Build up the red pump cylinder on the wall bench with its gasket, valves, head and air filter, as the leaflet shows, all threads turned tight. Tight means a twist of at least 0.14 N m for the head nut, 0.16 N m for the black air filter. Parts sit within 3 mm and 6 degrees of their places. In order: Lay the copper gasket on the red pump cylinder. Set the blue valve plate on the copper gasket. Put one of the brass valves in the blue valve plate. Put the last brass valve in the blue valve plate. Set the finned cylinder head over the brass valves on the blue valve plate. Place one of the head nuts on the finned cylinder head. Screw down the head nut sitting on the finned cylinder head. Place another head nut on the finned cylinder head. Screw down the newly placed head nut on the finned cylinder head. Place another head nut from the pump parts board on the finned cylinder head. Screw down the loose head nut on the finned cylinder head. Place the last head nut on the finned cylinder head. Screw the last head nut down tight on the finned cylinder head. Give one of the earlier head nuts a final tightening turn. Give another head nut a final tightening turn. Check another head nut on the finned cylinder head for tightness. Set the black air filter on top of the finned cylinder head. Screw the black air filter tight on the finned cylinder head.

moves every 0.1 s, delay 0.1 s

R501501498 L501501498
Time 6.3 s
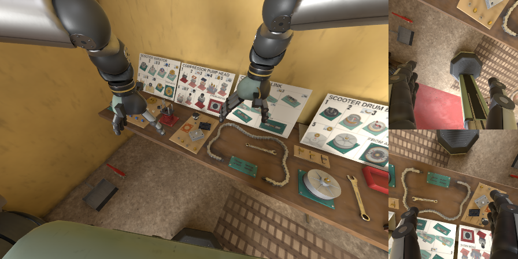C547 R543577336500600499401500514126t500425645i523574647m500574647r477574647e595492277 L456582327501600501599500485126t500576645i523426647m500426647r477426647e397496286 E508547

Ri500503499r500503499
Ri500511495r500511495
Ri500517491r500517491 L502500499
Ri500521487r500521487
Ri500517489r500517489
Ri500511492r500511492
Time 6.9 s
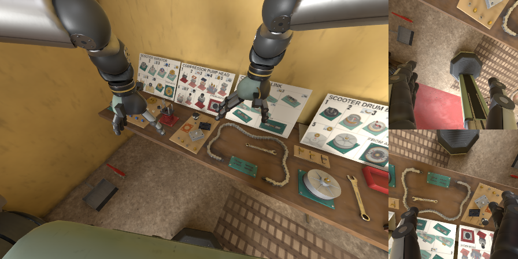C547 R543577336500600499401500514126t500425645i523592637m500574647r477592637e595492277 L456582327501600500599499485126t500576645i523426647m500426647r477426647e397496286 E508547

Ri500507494r500507494
hold
hold
R502498499 L501498499
R502493499e488491506 L501492499e492497498
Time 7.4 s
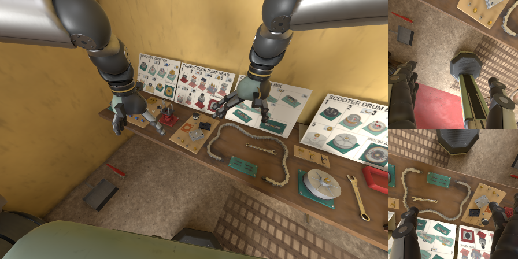C547 R543576336500600499401500514126t500424645i523602629m500574647r477602629e595492277 L455581327501600500599499485126t500576645i523426647m500426647r477426647e397496286 E508547

R501485498e489483506 L502485498e492489498
R501479498e488478506 L502479498e492484498
R501474498e487476504 L502474498e493482496
R501474498e487476504 L502474499e493482496
R501478498e487477505 L501478499e492484498
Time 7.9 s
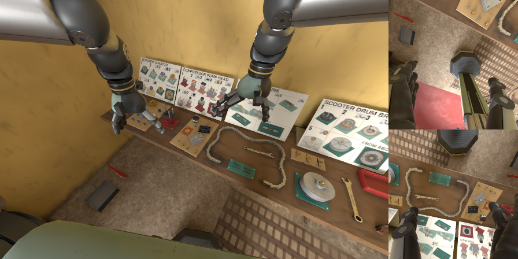C547 R543575336500600499401500514126t500424645i523602629m500574647r477602629e595493277 L456580327501600500599499485126t500576645i523426647m500426647r477426647e397496285 E508547

R502481499e488478506 L501479499e492485498
R502482499e488479506 L502480499e492485498
R502481499e488479506 L502481499e492485498
R502481498e488479506 L502481499e492485498
R501480498e488479506 L501480499e492485498
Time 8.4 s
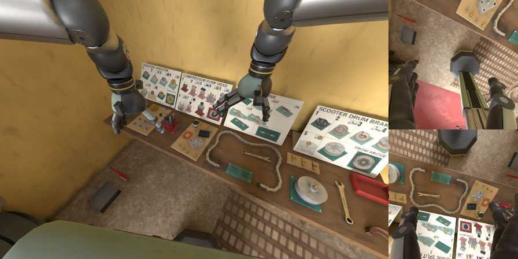C547 R544575336500600499401500514126t500424645i523602629m500574647r477602629e595493277 L456580327501600500599499485126t500576645i523426647m500426647r477426647e397496285 E508547

R501483498e488480507 L501483498e491486499
R501491499e489485508 L502491498e491492500
L502497499
R502501499
hold
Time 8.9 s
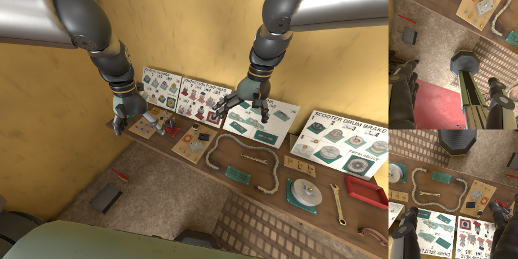C547 R544577336500600499401500514126t500424645i523602629m500574647r477602629e596493278 L456582327501600500599499485126t500576645i523426647m500426647r477426647e397496286 E508547

hold
hold
B501501500
B502505499
B505512497
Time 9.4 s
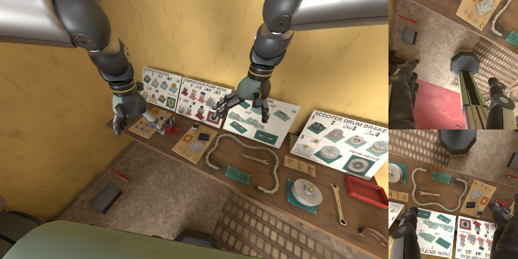C547 R543577337500600499401500514126t500424645i523602629m500574647r477602629e595493278 L456582327500600501599500485126t500576645i523426647m500426647r477426647e396496286 E508547

B509519495
B512525494
L498502501 B514531493
B517537492
B520542490
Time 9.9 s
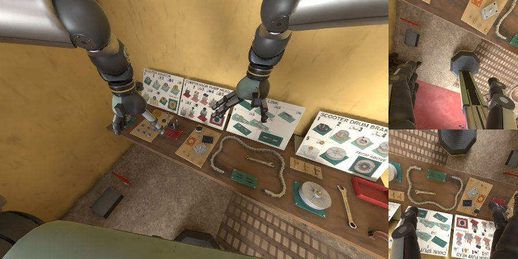C547 R543577337500600499401500514126t500424645i523602629m500574647r477602629e596493277 L455582328501600500599499485126t500576645i523426647m500426647r477426647e398496284 E508547

B522546489
B524551488
B526555487
B527558486
B529562486
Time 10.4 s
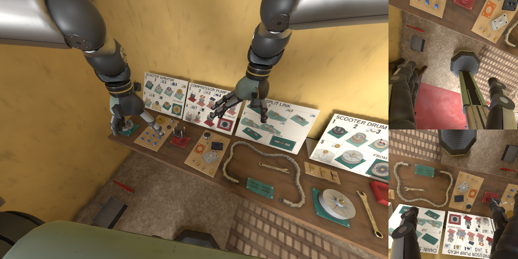C547 R541577335500600499401500514126t500424645i523602629m500574647r477602629e591491275 L453582326500600500599500485126t500576645i523426647m500426647r477426647e391496282 E508547

B529563486
B530565485
B530564485
B531565485
B531564485
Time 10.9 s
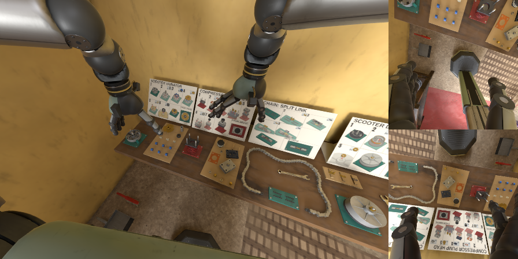C547 R540577337500600499401500514126t500424645i523602629m500574647r477602629e588492280 L452582328501600500599499485126t500576645i523426647m500426647r477426647e391497286 E508547

B531564485
B529561486
B527558486
B525554487
B524550488
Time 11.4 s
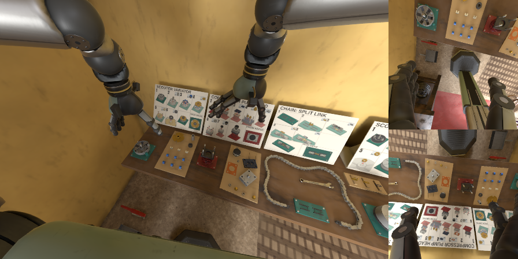C547 R540576337500600499401500514126t500424645i523602629m500574647r477602629e592492277 L452582328501600500599499485126t500576645i523426647m500426647r477426647e394497283 E508547

B523547489
B520542490
B517537492
B514532493
B511525494
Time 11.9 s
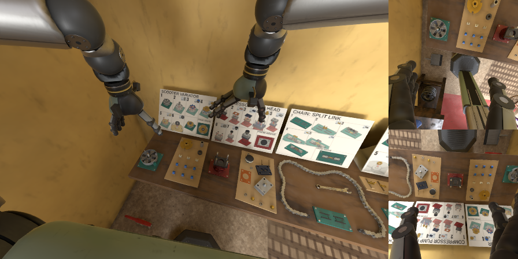C547 R540577337500600499401500514126t500424645i523602629m500574647r477602629e591492277 L452582328501600500599499485126t500576645i523426647m500426647r477426647e393497283 E508547

B508518496
B506511497
B503505499
hold
hold
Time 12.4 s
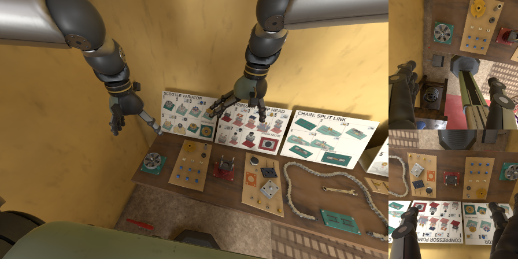C547 R540577337500600499401500514126t500424645i523602629m500574647r477602629e589492278 L452582328501600500599500485126t500576645i523426647m500426647r477426647e391497285 E508547

hold
hold
hold
hold
hold
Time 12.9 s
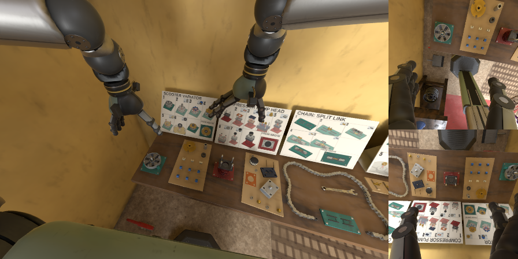C547 R540577337500600499401500514126t500424645i523602629m500574647r477602629e589492279 L452582328501600500599499485126t500576645i523426647m500426647r477426647e391497285 E508547

hold
hold
E499500
E485505
E458514
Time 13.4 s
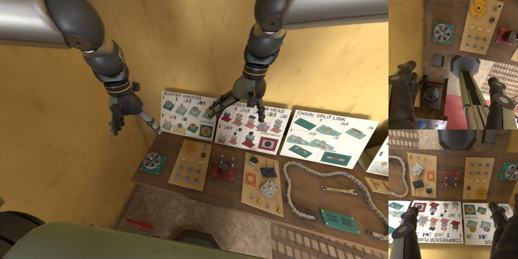C547 R539577337500600499401500514126t500424645i523602629m500574647r477602629e588492279 L452582328501600500599500485126t500576645i523426647m500426647r477426647e390497285 E508547

E425525
E402532
E399534
E417527
hold
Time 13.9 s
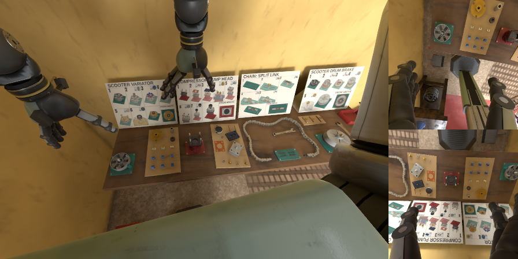C555 R492574346500600499404500473126t500424645i523602629m500574647r477602629e561489313 L416579302500600501596499527126t500576645i523426647m500426647r477426647e377494238 E484555

hold
hold
hold
hold
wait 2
R504501499t500502500m500498500
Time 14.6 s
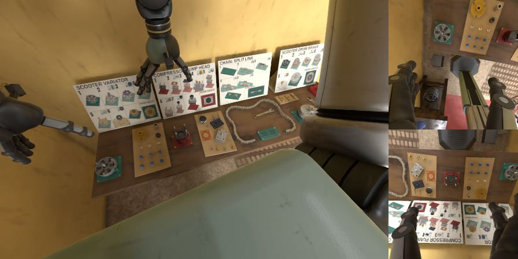C557 R478573345500600499408500461126t500424645i523602629m500574647r477602629e550488321 L408578292500600501592499538126t500576645i523426647m500426647r477426647e377493224 E477557

R507504500500501500500t500506500m500494500
R514512501500502500500t500509500m500491500
R522520501500502500500t500510500m500490500
R531525502500503500500t500510500m500490500
R538526503500504501500t500508500m500490500
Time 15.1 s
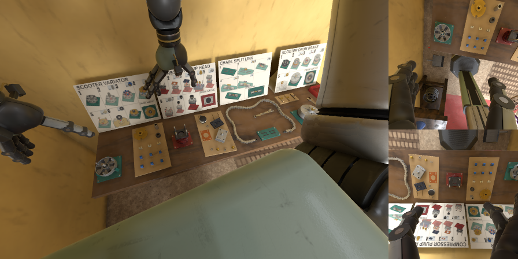C557 R487581346501600499407500464108t500436646i523602629m500561647r477602629e558492324 L408578292500600501592499538126t500576645i523426647m500426647r477426647e378493224 E477557

R546527504500504501500t500507499m500489499e539514506
R552527504500503500500t500506499m500496499
R555527504500503500500t500506500m500496500
R554528505500504500500t500502500m500495500
R551529505501504500500t500509501i500498502m500476499r500498502e539521497
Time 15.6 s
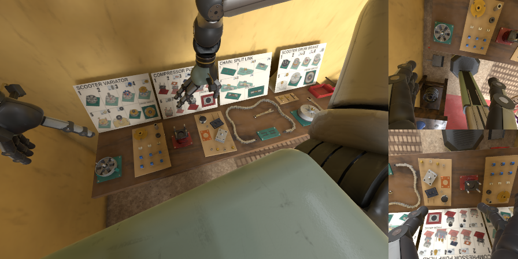C557 R511595348499600499405499470091t500444645i523602629m500552646r477602629e577500326 L408578292500600501592499538126t500576645i523426647m500426647r477426647e377493223 E477557

R547530504501504499500t500499500i500501500m500499500r500501500e535520495
R539530503500504499500t500502499e529523498
R532531502500504500500t500501499e525531502
R524532501500503500500e519530504
R517532500501502500500
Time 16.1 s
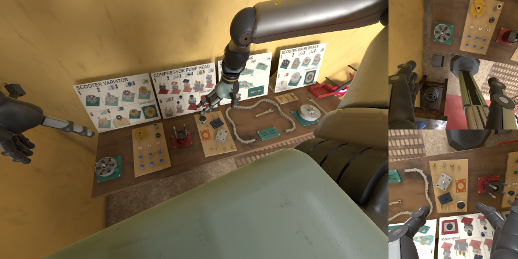C557 R533614351499600499403499478084t500447645i523603629m500549647r477603629e599517324 L408578292500600501592500538126t500576645i523426647m500426647r477426647e377493224 E477557

R510529500501502499500
R504524499e501519507
R501513499
hold
hold
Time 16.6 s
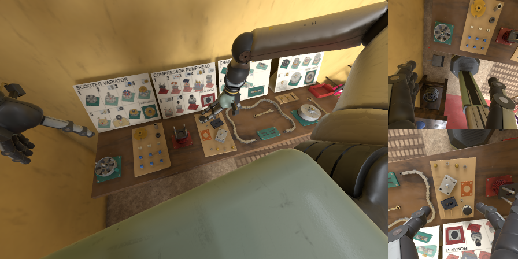C557 R537624351500600500402500479084t500448645i523603629m500550647r477603629e600524326 L408578292500600501592500538126t500576645i523426647m500426647r477426647e377493223 E477557

hold
hold
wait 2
R499498498
hold
R500499498
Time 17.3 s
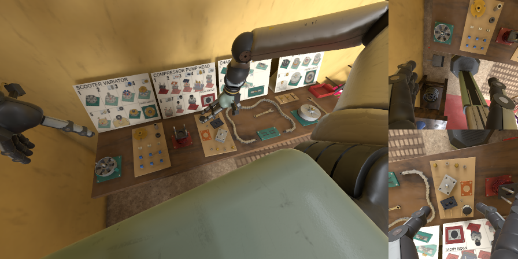C557 R536624351500600500402500479084t500448645i523603629m500550647r477603629e600524326 L408578292500600501592500538126t500576645i523426647m500426647r477426647e377493223 E477557

hold
hold
R500490499t500506500m500496500
R500483499t500510496m500493499
R498490500t500512491m500490494
R496503501500499501500t500509491m500489489
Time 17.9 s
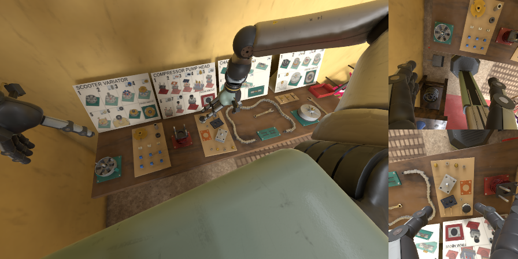C557 R536620351500600500402500479073t500455643i523603629m500545646r477603629e601522325 L408578292500600501592500538126t500576645i523426647m500426647r477426647e377493223 E477557

R493518504499498501500t500507491m500489486
R492530505t500507491m500490490
R490537506500498500500t500509492m500490494e486520516
R489537506t500507495m500490498e486527516
R488537506500498501500t500505498m500490499e485529515
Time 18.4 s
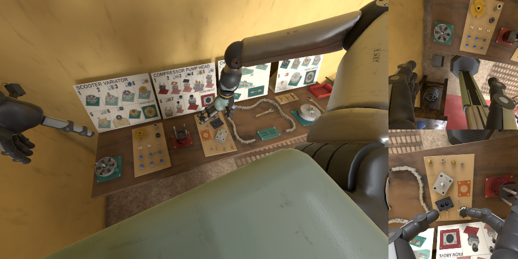C557 R531636354499600499403499476039t500469629i523603629m500526631r477603629e594531332 L408578292500600501592500538126t500576645i523426647m500426647r477426647e377493223 E477557

R488536506500498501500t500503500m500490500
R489536505500498501500t500504501m500495500
R492537505t500504501m500495500e488528509
R494537504500499501500t500507501
R495537502500498501500
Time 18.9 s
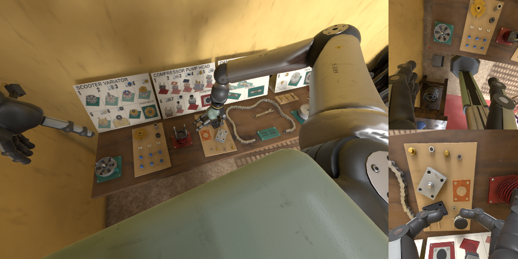C557 R526654357499600498404498474025t500474628i523603629m500517631r477603629e588541337 L408578292500600501592500538126t500576645i523426647m500426647r477426647e377493223 E477557

R496536502501498501500t500505500
R498535501t500504500
R499528500500499500500t500504500e492523502
R500521499500499500500t500500499m500498499
R500511498t500503498i500498502m500493497r500498502
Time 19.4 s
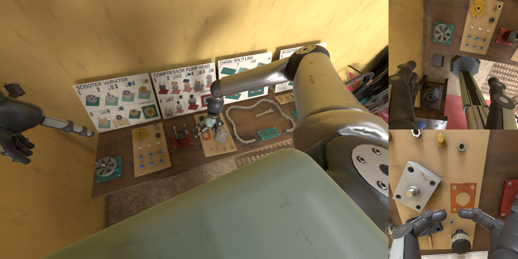C557 R524673358498600497404497471017t500481629i523603629m500515630r477603629e582556340 L408578292500600501592500538126t500576645i523426647m500426647r477426647e377493223 E477557

R500503499t500502500i500499500m500500501r500499500
R500499499t500503499i500499501m500497499r500499501
Rt500501501i500501499m500504502r500501499
R500500499i500503497m500503501r500503497
R499505499i500502498m500503501r500502498
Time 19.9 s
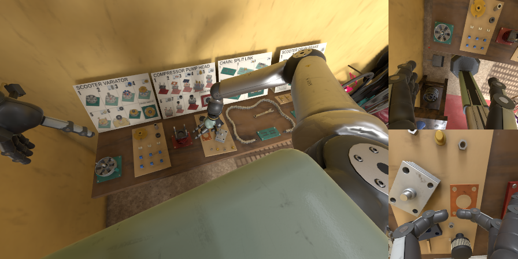C557 R524674358498600498404497471013t500483629i523601631m500513630r477601631e582556340 L408578292500600501592500538126t500576645i523426647m500426647r477426647e377493223 E477557

R499510499i500502498r500502498
R499513499
R500513499
R500511499
R500508499
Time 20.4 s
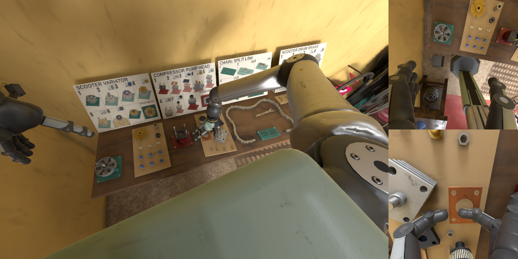C557 R524681358498600498404497471015t500482629i523601631m500515631r477601631e580560340 L408578292500600501592500538126t500576645i523426647m500426647r477426647e377493223 E477557

R500504499
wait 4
R501500499
hold
R500501499t500502500i500502498m500498500r500502498
Rt500505500m500495500
R500500499m500495500
